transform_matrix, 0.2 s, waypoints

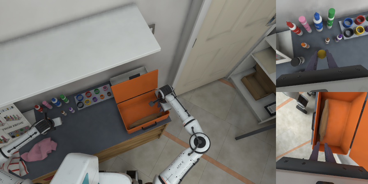R 529 -336 157, 0 0 -100, 92 39 -1, 21. L 467 357 71, 36 12 -93, 31 -95 0, 33. Base. Camera 146 -194 1281, 40 0 -91, 0 -100 -1
right matrix: -0.386 0.922 -0.005 0.529 0.922 0.386 -0.003 -0.336 -0.001 -0.006 -1.000 0.157; gripper: 0.021
left matrix: 0.879 0.312 0.360 0.467 0.288 -0.950 0.119 0.357 0.379 -0.001 -0.925 0.071; gripper: 0.033
base: 0.000 0.000 0.000

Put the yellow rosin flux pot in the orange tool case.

right matrix: -0.389 0.921 -0.005 0.529 0.921 0.389 -0.004 -0.336 -0.001 -0.006 -1.000 0.157
left matrix: 0.884 0.307 0.353 0.457 0.284 -0.952 0.116 0.327 0.372 -0.002 -0.928 0.101; gripper: 0.029
